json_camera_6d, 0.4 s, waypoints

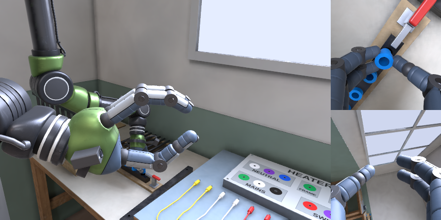R 21 15 309, 97 -23 -1, -22 -91 -35, 30, tips 0 -24 146, 12 23 147, -12 23 147. L -93 234 975, 12 92 36, -18 38 -91, 14, tips 0 16 144, 12 -16 146, -12 -15 145. Base. Camera 619, 3 -94 -34
{"right": {"position": [0.021, 0.015, 0.309], "rotation": [-0.073, -0.338, 0.938, -0.220, -0.912, -0.346], "gripper": 0.030, "thumb": [0.000, -0.024, 0.146], "index": [0.012, 0.023, 0.147], "middle": [-0.012, 0.023, 0.147]}, "left": {"position": [-0.093, 0.234, 0.975], "rotation": [0.976, -0.043, -0.215, -0.183, 0.379, -0.907], "gripper": 0.014, "thumb": [0.000, 0.016, 0.144], "index": [0.012, -0.016, 0.146], "middle": [-0.012, -0.015, 0.145]}, "base": [0.000, 0.000, 0.000]}

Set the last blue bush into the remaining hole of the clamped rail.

{"right": {"position": [0.021, 0.015, 0.309], "rotation": [-0.073, -0.338, 0.938, -0.220, -0.912, -0.346], "gripper": 0.030, "thumb": [0.000, -0.024, 0.146], "index": [0.012, 0.023, 0.147], "middle": [-0.012, 0.023, 0.147]}, "left": {"position": [-0.094, 0.238, 0.974], "rotation": [0.978, -0.044, -0.205, -0.175, 0.369, -0.913], "gripper": 0.000, "thumb": [0.000, -0.008, 0.132], "index": [0.012, 0.007, 0.135], "middle": [-0.012, 0.004, 0.137]}, "base": [0.000, 0.000, 0.000]}
